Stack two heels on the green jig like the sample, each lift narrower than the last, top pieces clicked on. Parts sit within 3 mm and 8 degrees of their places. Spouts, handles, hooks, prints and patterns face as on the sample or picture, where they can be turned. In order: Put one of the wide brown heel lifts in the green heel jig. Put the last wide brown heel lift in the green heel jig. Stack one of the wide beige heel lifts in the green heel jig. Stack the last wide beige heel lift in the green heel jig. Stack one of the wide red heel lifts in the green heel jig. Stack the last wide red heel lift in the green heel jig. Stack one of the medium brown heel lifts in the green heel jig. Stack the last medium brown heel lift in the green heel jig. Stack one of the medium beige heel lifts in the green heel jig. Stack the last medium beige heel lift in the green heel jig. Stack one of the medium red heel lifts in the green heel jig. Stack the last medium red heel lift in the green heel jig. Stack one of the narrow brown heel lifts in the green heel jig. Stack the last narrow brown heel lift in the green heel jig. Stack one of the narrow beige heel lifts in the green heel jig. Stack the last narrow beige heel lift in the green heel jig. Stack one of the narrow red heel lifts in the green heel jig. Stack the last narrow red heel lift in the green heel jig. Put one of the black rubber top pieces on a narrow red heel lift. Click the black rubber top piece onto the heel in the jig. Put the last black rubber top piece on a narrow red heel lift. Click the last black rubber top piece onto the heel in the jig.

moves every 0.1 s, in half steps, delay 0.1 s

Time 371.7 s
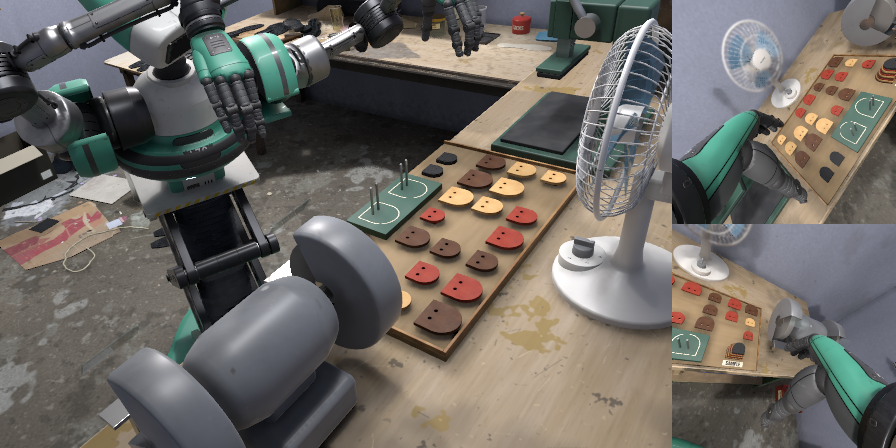C534 R455592462500600501546501411096t515488623i521606624m504606625r487607622l472604602e364566461 L542590523500600499454500589096t515512623i521394624m504394625r487393622l472396602e515600604

hold
R489498496 L495500498
R474498492 L489500494
R452496482 L479498488
R430496473 L470498483
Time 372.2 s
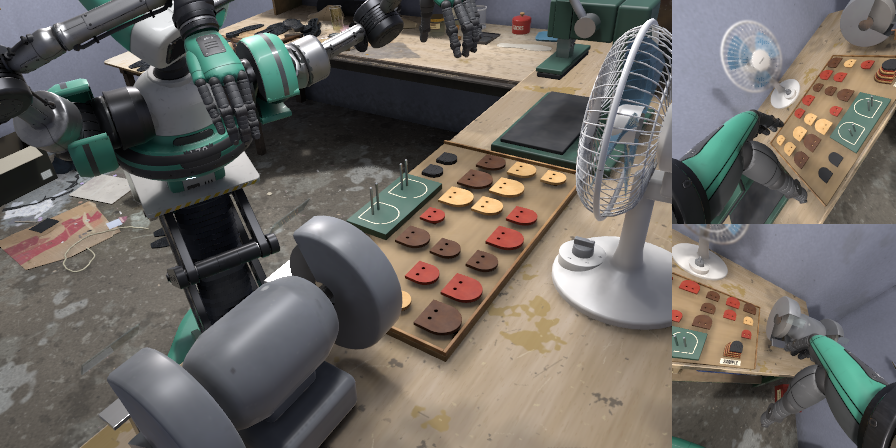C534 R451592461500600501546501411096t515488623i521606624m504606625r487607622l472604602e361567460 L541590523500600500454500589096t515512623i521394624m504394625r487393622l472396602e515600604

R412494466 L464498479
R403494461 L459498477
R400494460 L458500475
R401494462e409530504 L458500475
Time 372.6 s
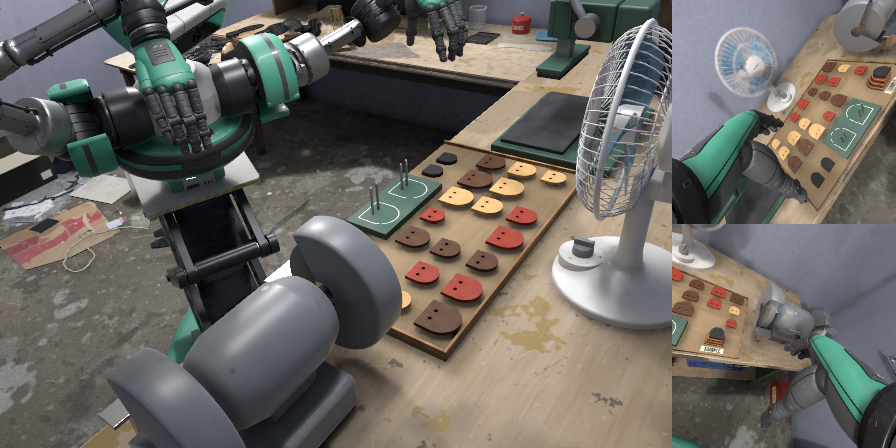C534 R433591453501600501546500411096t515488623i521606624m504606625r487607622l472604602e345571457 L533590518500600500454500589096t515512623i521394624m504394625r487393622l472396602e514596604

R401494462e412532509 L459500477
R400494460e417538511 L459500477
R400492460e422540516 L459498477
R401494462e428540520 L458500475
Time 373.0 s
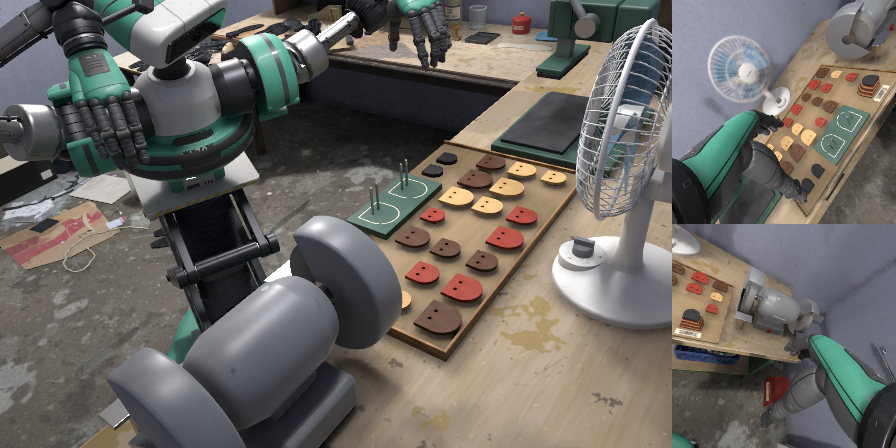C534 R412590445501600501546500411096t515488623i521606624m504606625r487607622l472604602e326579458 L525590513500600500454500589096t515512623i521394624m504394625r487393622l472396602e512590605

R401494462e433542522 L458500475
R401494462e437540526 L459498477
R400494460 L459500477
R401492462 L461500476
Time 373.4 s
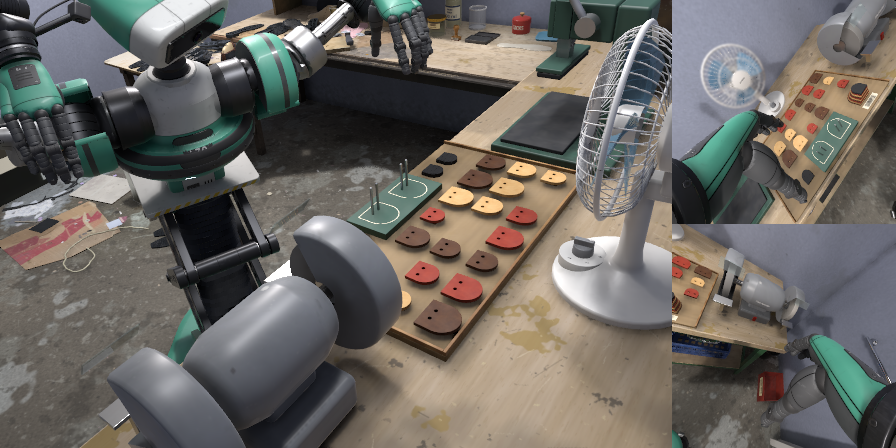C534 R388588435501600501546500411096t515488623i521606624m504606625r487607622l472604602e308590465 L515590507500600500454500589096t515512623i521394624m504394625r487393622l472396602e508582604

R404494463501500502500 L461500476
R412496466 L464500479
R430496473 L472500482
R450496481 L480500489
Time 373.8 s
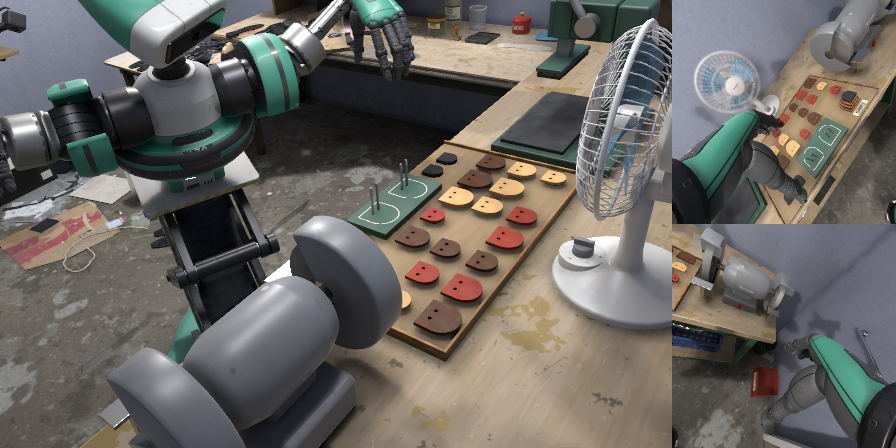C534 R370587428501600501546501411096t515488623i521606624m504606625r487607622l472604602e301597470 L507590503500600500454500589096t515512623i521394624m504394625r487393622l472396602e506576602

R473498488 L489500494
R491498495
hold
hold
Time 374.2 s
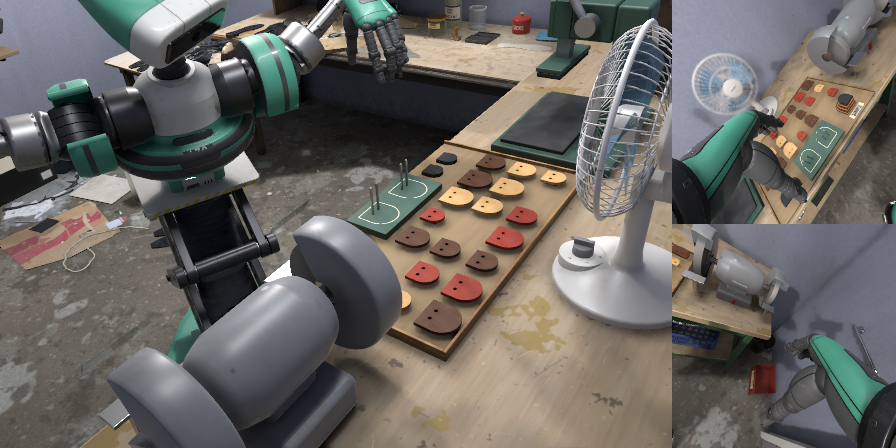C534 R366587426500600501546501411096t515488623i521606624m504606625r487607622l472604602e300598470 L505590502500600499454500589096t515512623i521394624m504394625r487393622l472396602e505575602

hold
B502500503
B507500510
B515500519
B522500528
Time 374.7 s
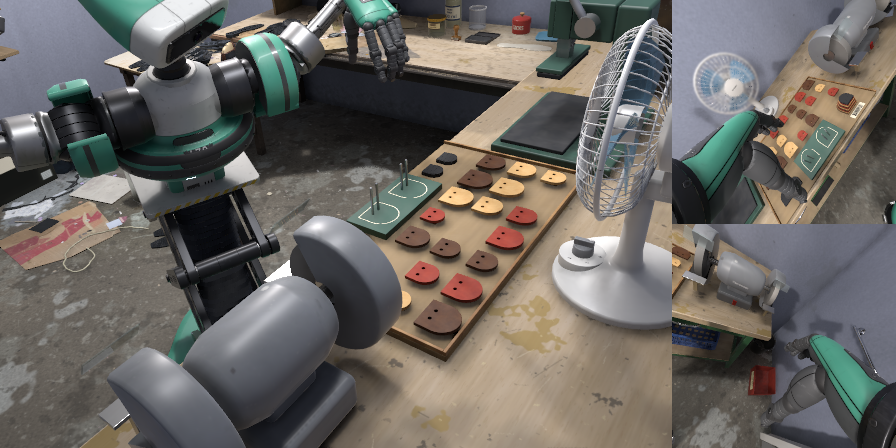C534 R368587426500600501547501412096t515488623i521606624m504606625r487607622l472604602e302598468 L506590503500600499453501588096t515512623i521394624m504394625r487393622l472396602e505575602

B528500537
B533500544
B538500550
B540500553
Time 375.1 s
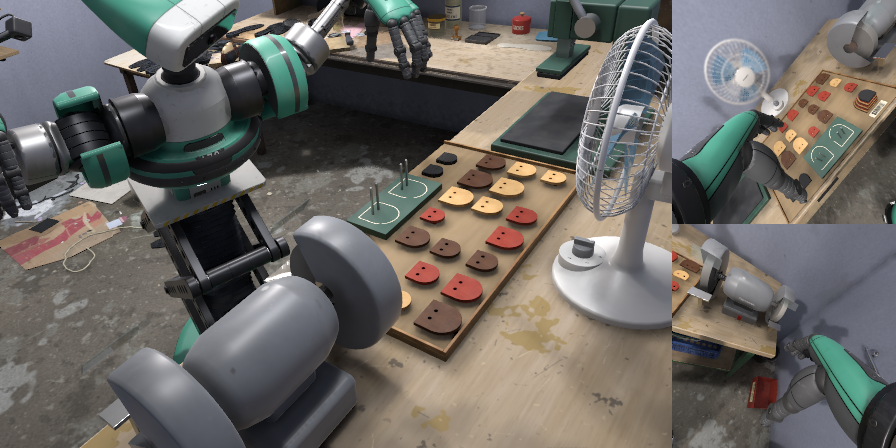C534 R391587411500600501558501418096t515488623i521606624m504606625r487607622l472604602e323598443 L519590504500600499443500582096t515512623i521394624m504394625r487393622l472396602e506575604

R502500499 B541500554
B541500554
B539501552
B536501548
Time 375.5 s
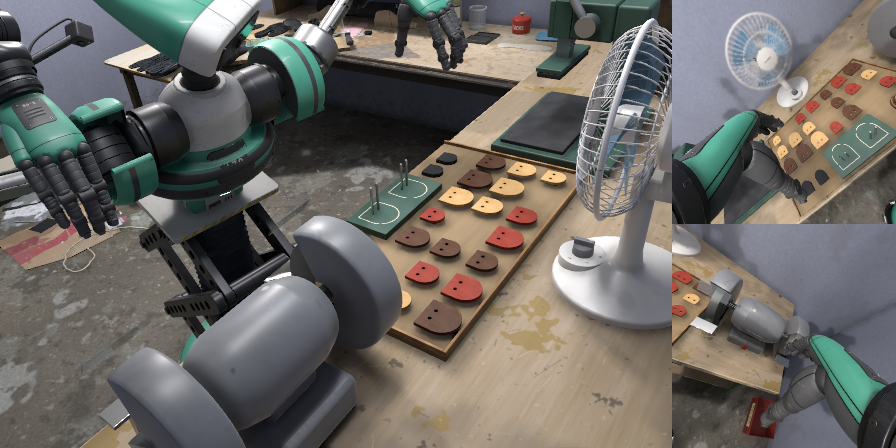C534 R419587399500600501568501427096t515488623i521606624m504606625r487607622l472604602e343598423 L533590509500600499432500573096t515512623i521394624m504394625r487393622l472396602e506575605

B531500542
B526500535
B519500526
B513500516
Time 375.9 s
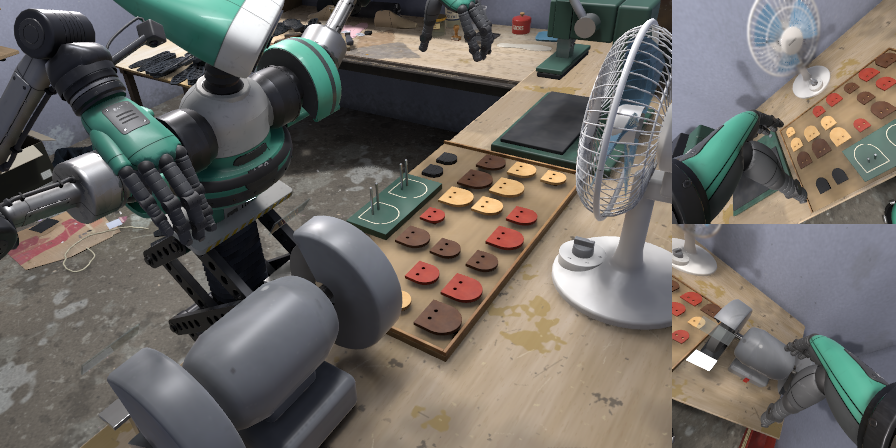C534 R447587391499600501577501436096t515488623i521606624m504606625r487607622l472604602e368598406 L545590515500600499423500564096t515512623i521394624m504394625r487393622l472396602e506575607

B505499507
hold
hold
hold
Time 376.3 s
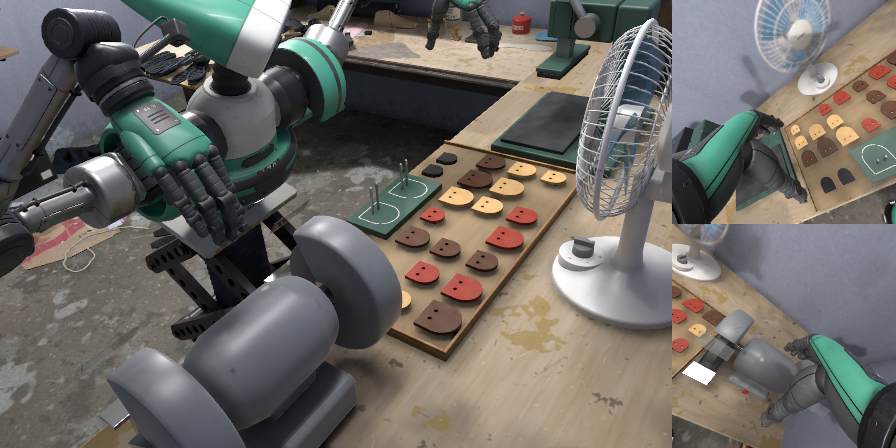C534 R453587390499600501579501439096t515488623i521606624m504606625r487607622l472604602e374598402 L548590516500600499421500562096t515512623i521394624m504394625r487393622l472396602e505575607

hold
hold
hold
hold
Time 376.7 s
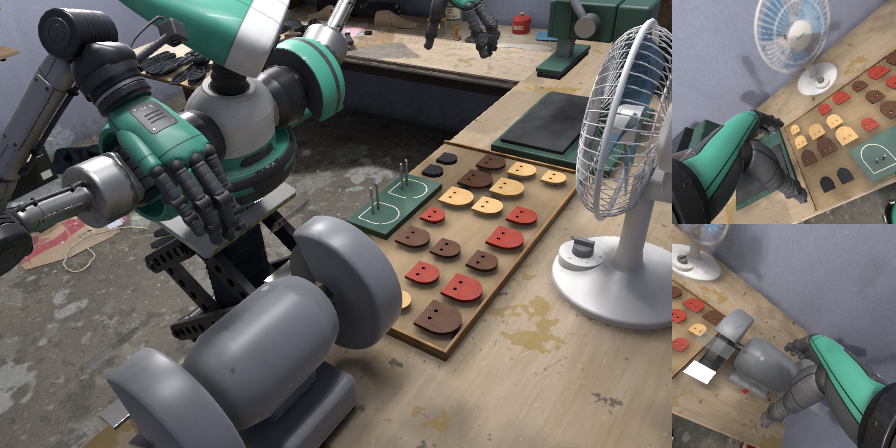C534 R452587390500600501579501439096t515488623i521606624m504606625r487607622l472604602e373598402 L548590516500600499421500562096t515512623i521394624m504394625r487393622l472396602e505575607

hold
hold
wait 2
Li501500500r500508501l500501501
Li502500500m501500500r500538496l502520507
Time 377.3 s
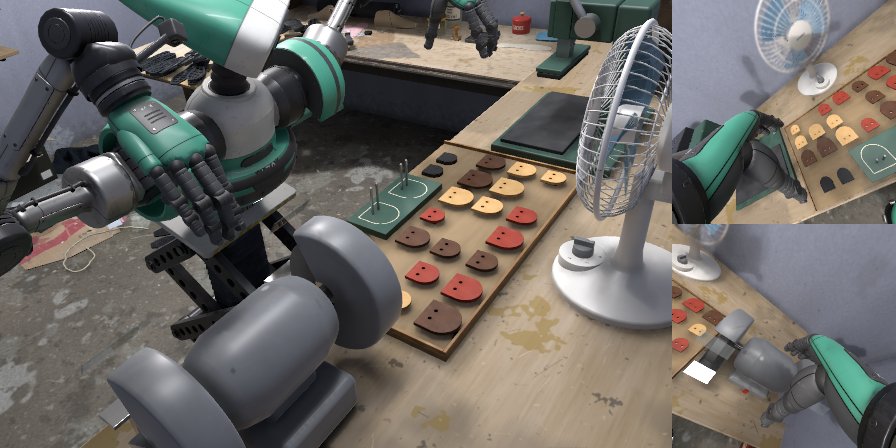C534 R452587390500600501579501439096t515488623i521606624m504606625r487607622l472604602e373598402 L547590516500600499422500562096t515512623i521394624m504394625r487393622l472396602e505575607

Lm502500500r502563471l505552499
Li502500500r502555450l507563472
Lr502529450l505544452
Lr501506471l502515459
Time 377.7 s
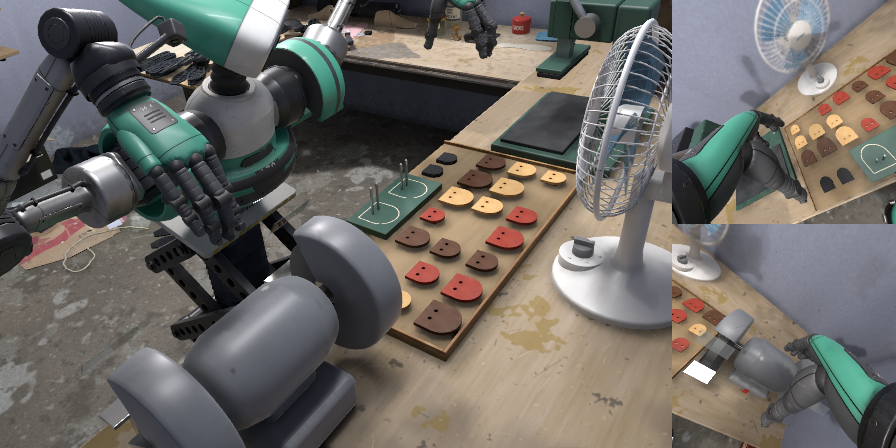C534 R452587390500600501579501439096t515488623i521606624m504606625r487607622l472604602e373598402 L547590516500600499421500562096t515512623i523394624m506394625r489454596l476446602e505575607

Ll500500480
hold
Lr500500498l501500498
L502500505
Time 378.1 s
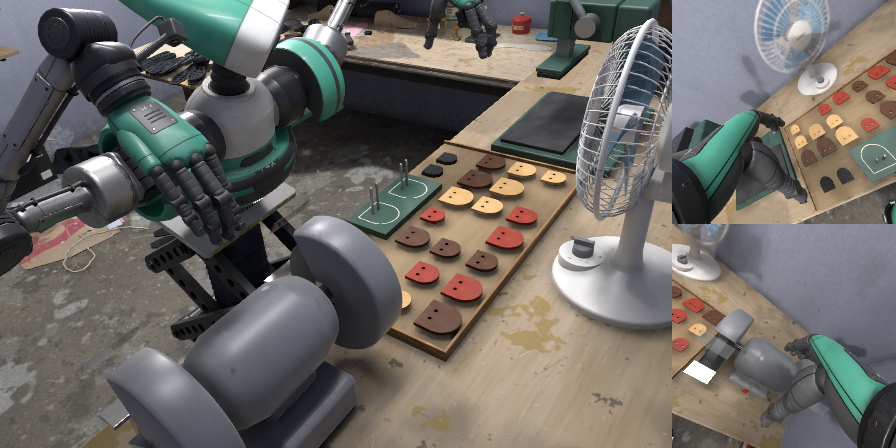C534 R452587390500600501579501439096t515488623i521606624m504606625r487607622l472604602e373598402 L547590516500600499422500562096t515512623i524395624m506394625r490460567l478461561e505575607

L506502513499502503500e501510506
L511506519499504503500e499516512
L516508526498506505500e500520513
L519512531498510505500e501528517
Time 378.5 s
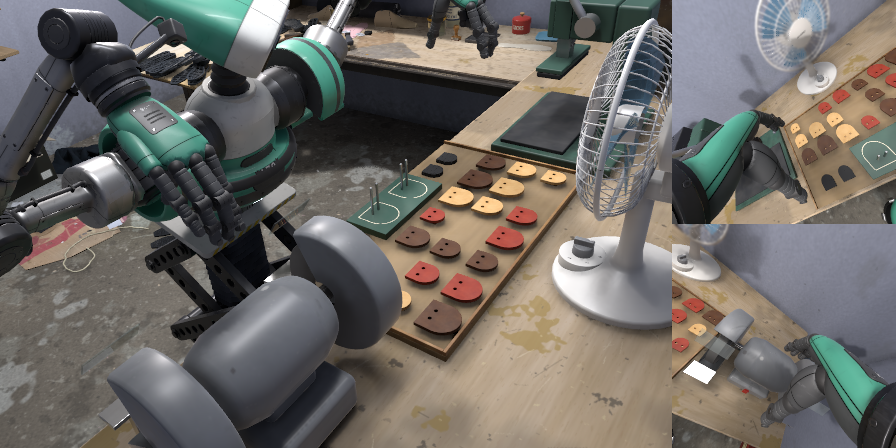C534 R452587390500600501579501439096t515488623i521606624m504606625r487607622l472604602e373598402 L549591519498600499423500563096t515512623i524395624m506394625r490460566l479461560e505577608

L520516535496512506500e502534519
L521522537495516509500e505540520
L522528534495520509500e510546517
L520534530495524509500e513550514
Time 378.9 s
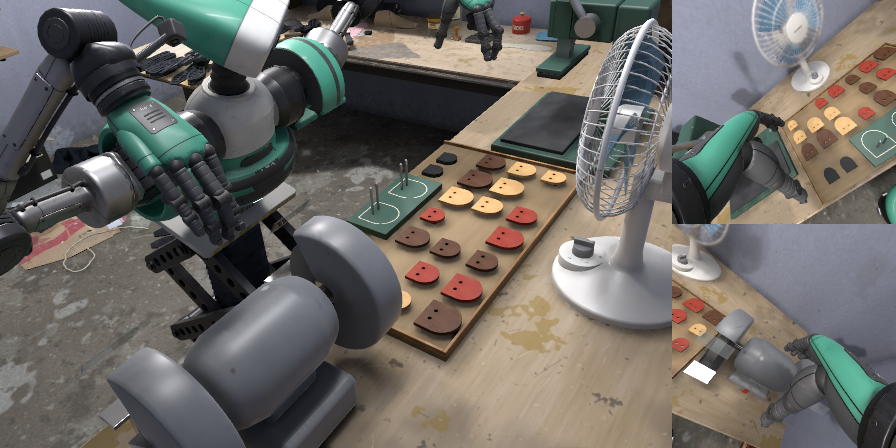C534 R452587390500600501579501439096t515488623i521606624m504606625r487607622l472604602e373598402 L553595526492600496430498571096t515512623i524395624m506394625r490460566l479461560e506584612

L520540524493528508500e516554510
L518544516493532508500e520556506
L513546505492538506500e528554498
L511548495493542503500e533554491
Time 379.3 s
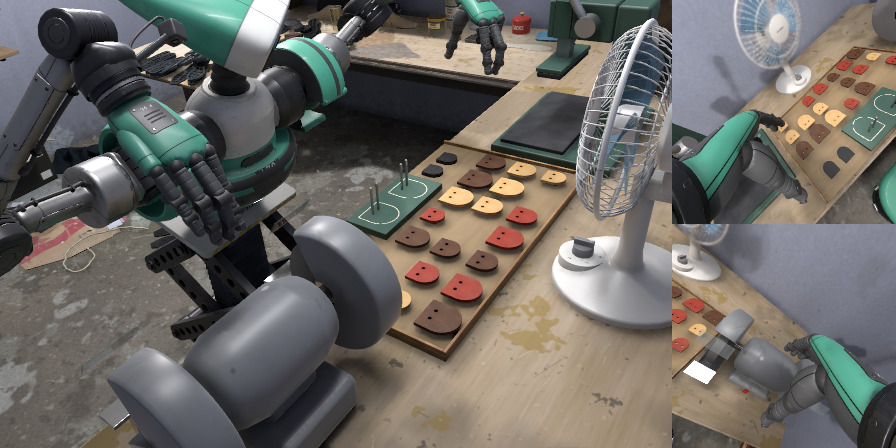C534 R452587390500600501579501439096t515488623i521606624m504606625r487607622l472604602e373598402 L557604530486599493447498585096t515512623i524395624m506394625r490460566l479461560e509596615

L507548481492546502500e535548486
L503548472492548502500e539544480
L499546463493550499500e543536474
L495542456493552494500e544530467
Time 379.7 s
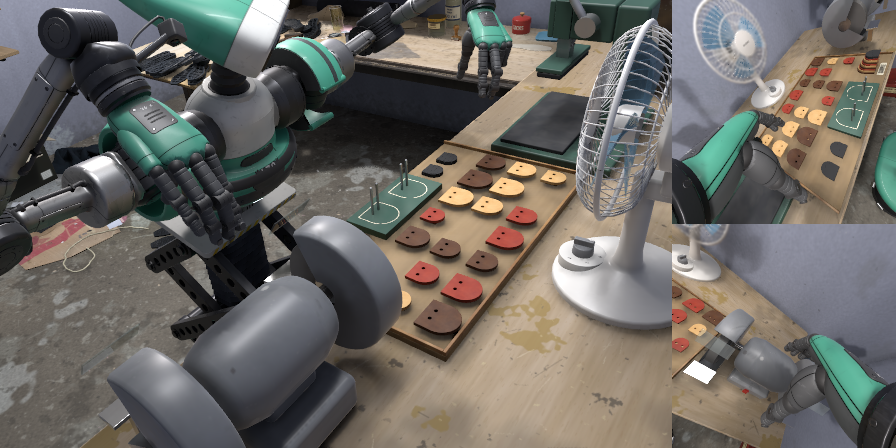C534 R452587390500600501579501439096t515488623i521606624m504606625r487607622l472604602e373598402 L558614526482598492479504598096t515512623i524395624m506394625r490460566l479461560e517606612

L492538453494552492500e544524462
L489534452494550492500e542518461
L488528450496548491500
L488524455497546488500e538508458
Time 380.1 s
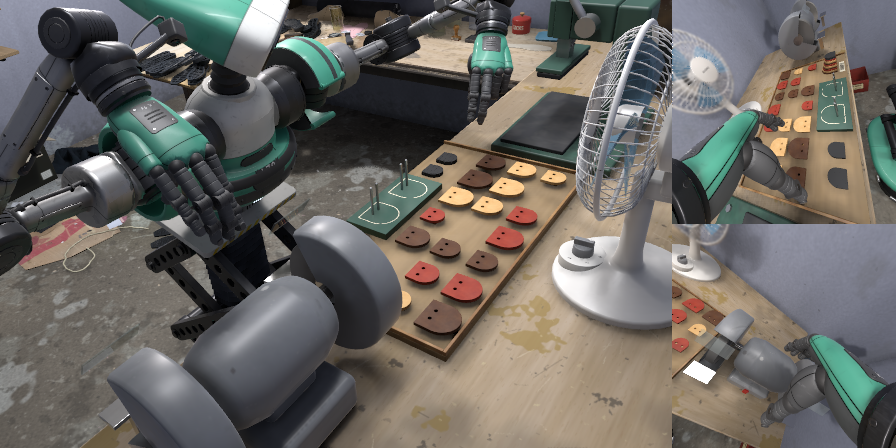C534 R452587390500600501579501439096t515488623i521606624m504606625r487607622l472604602e373598403 L556622515486599495521508597096t515512623i524395624m506394625r490460566l479461560e528613602

L487522457497542488500e529488467
L488514464497538488500e520470476
L490512469499534489500e518470476
L492512477500528491500e515478475
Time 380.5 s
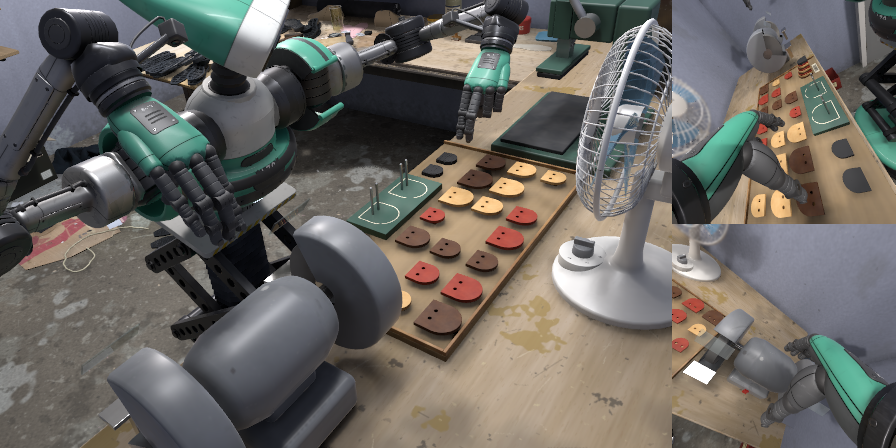C534 R452587390500600501579501439096t515488623i521606624m504606625r487607622l472604602e373598402 L554626507492600497546507589096t515512623i524395624m506394625r490460566l479461560e532610597

L493512481501524493500e514486478
L496506486501518493500e509486485
L498506490500514496500e508488488
L498502495498508496500
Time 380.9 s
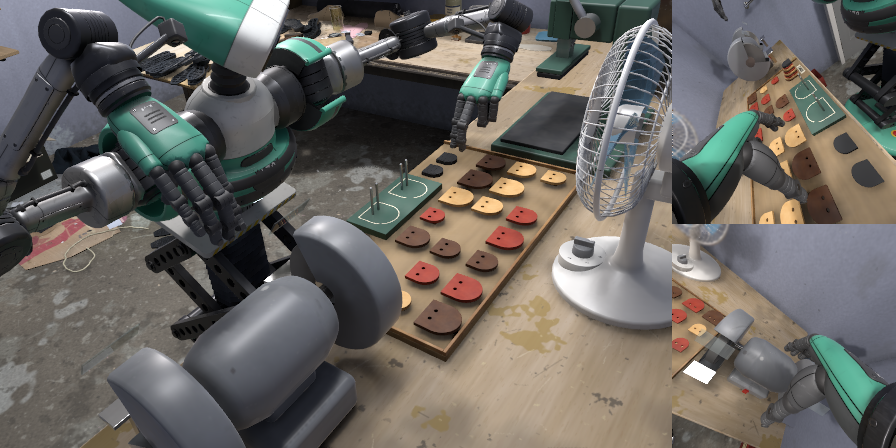C534 R452587390500600501579501439096t515488623i521606624m504606625r487607622l472604602e373598402 L553628504498600498560503580096t515512623i524395624m506394625r490460566l479461560e535606592

L498500496499504498500
hold
L500500500
hold
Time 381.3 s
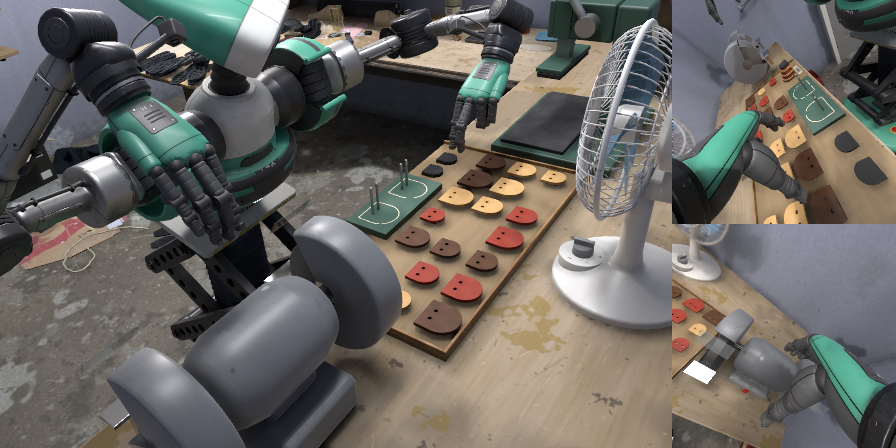C534 R452587390500600501579501439096t515488623i521606624m504606625r487607622l472604602e373598402 L553628503499600498562502578096t515512623i524395624m506394625r490460566l479461560e535605591

Li500502501
L498506501t500494501i500509501m500506500
L498516501t500489501i500514501m500512500
L498532501t500489501i500512500m500512500
L501548502t500488500i500509499m500512500
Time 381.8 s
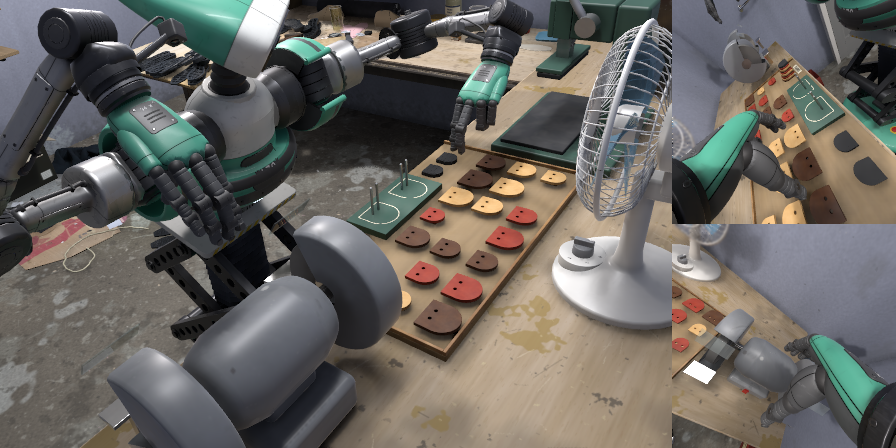C534 R452587390500600501579501439096t515488623i521606624m504606625r487607622l472604602e373598402 L553630503499600498562502578090t515507624i524404626m506399625r490460566l479461560e535606592

L501556502t500494500i500504500m500505500
L501556502t500494500i500503500m500505500
L498546501t500493500i500504500
L498534501t501482500i499510500m500509499r500499498l500499498
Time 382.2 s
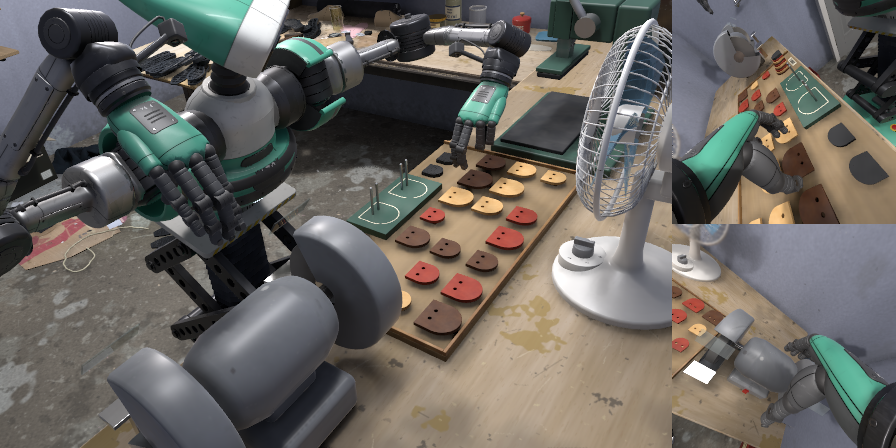C534 R452587390500600501579501439096t515488623i521606624m504606625r487607622l472604602e373598402 L553641503498600498562503578070t515496624i524412625m506410625r490460566l479461560e534609594

L498518501t500496500i500502500m500502500r500499500l500499500
Lt500503500i500497500r500500501l500500501
L500500500l500501501
hold
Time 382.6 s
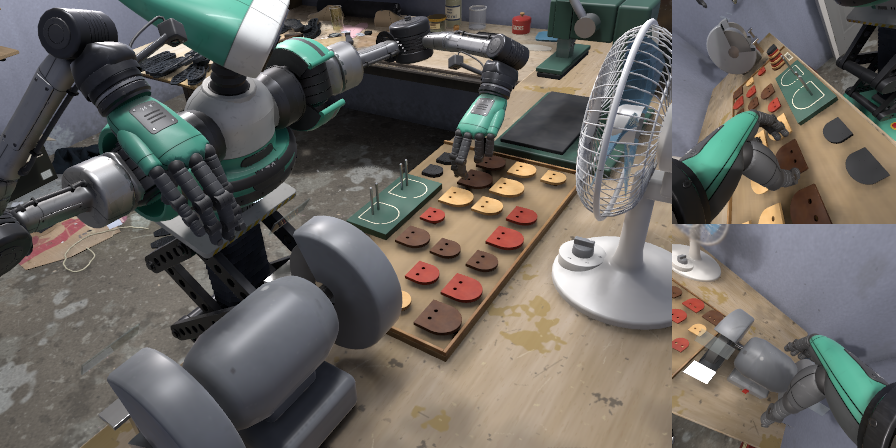C534 R452587390500600501579501439096t515488623i521606624m504606625r487607622l472604602e373598402 L553646503499600498562502578060t515490624i524415625m506414625r490460566l479461560e534610594

hold
L500508500t500501500
L497524499
L497532499
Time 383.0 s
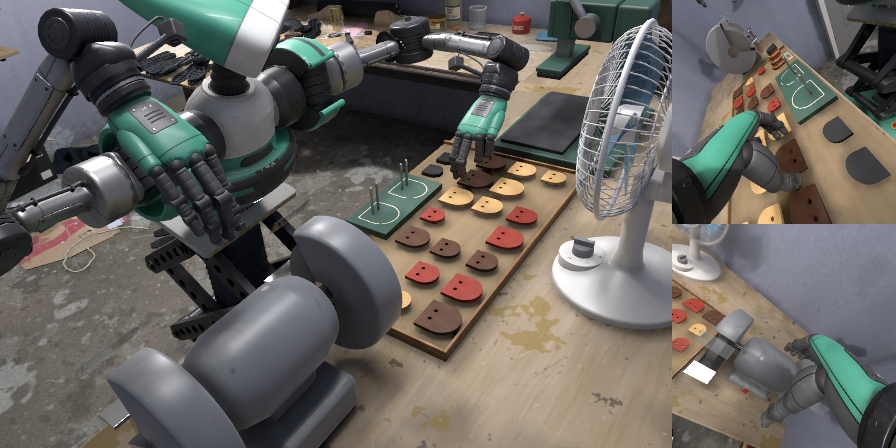C534 R452587390500600501579501439096t515488623i521606624m504606625r487607622l472604602e373598402 L553647503499600498562502578065t515493624i524413625m506413625r490460566l478461560e534610594

L498528501
L501520502502498499500
L500512500
L500506500500500500500
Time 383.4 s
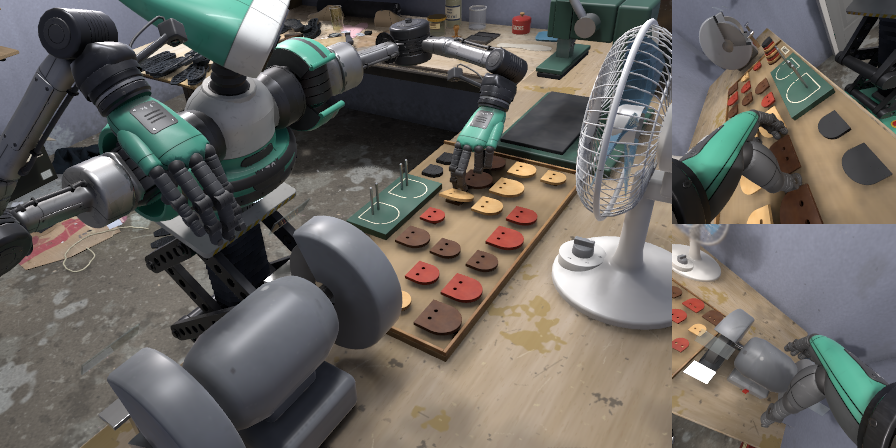C534 R452587390500600501579501439096t515488623i521606624m504606625r487607622l472604602e373598402 L553653503499600499562502579065t515493624i524413625m506413625r490460566l478461560e533611595

hold
hold
L500500500t500496500i500504500m500503500
L500496500t500495500i500505500m500505500
